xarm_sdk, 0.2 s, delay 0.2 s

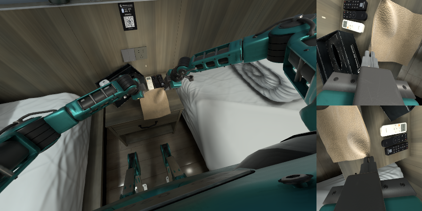R 542 -191 123, 35 21 -91, 93 -4 35, 3. L 539 -34 128, 49 -26 -83, -87 -7 -49, 3. Camera 110 -19 592, 55 -15 -82, -26 -96 0
right.set_servo_cartesian([542.1, -191.2, 122.7, 158.9, -12.0, 92.3])
right.set_gripper_position(31)
left.set_servo_cartesian([538.6, -33.8, 127.8, -149.3, -15.0, -94.2])
left.set_gripper_position(26)

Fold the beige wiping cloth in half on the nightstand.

right.set_servo_cartesian([599.3, -190.9, 61.3, 148.6, -11.5, 93.4])
right.set_gripper_position(48)
left.set_servo_cartesian([593.3, -33.6, 62.4, -135.0, -14.7, -96.0])
left.set_gripper_position(0)
